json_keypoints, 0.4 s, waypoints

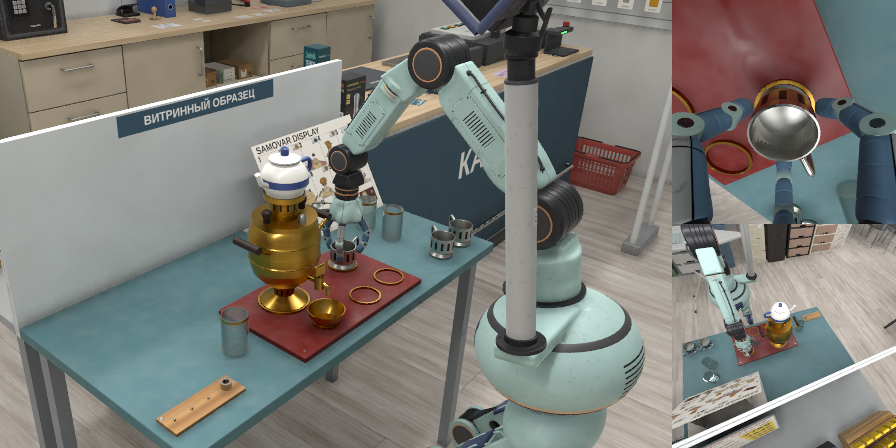R 463 11 47, 0 1 -100, 47 -88 -1, 69, tips 0 -43 146, 37 21 146, -36 21 146. Base. Camera -483 1225 879, 56 -70 -44, -77 -64 3
{"arm": {"points": [463.0, 9.7, 166.6, 441.8, 50.6, 47.2, 483.9, -27.7, 46.0], "thumb": [0.0, -43.0, 146.2], "index": [36.8, 21.3, 146.3], "middle": [-36.2, 20.8, 146.1]}, "base": [0.0, 0.0, 0.000]}

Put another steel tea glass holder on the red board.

{"arm": {"points": [463.6, 11.3, 187.3, 439.6, 54.1, 67.5, 486.3, -31.2, 67.2], "thumb": [0.0, -47.0, 146.2], "index": [40.9, 23.4, 146.3], "middle": [-40.4, 22.9, 146.1]}, "base": [0.1, 0.3, 0.000]}
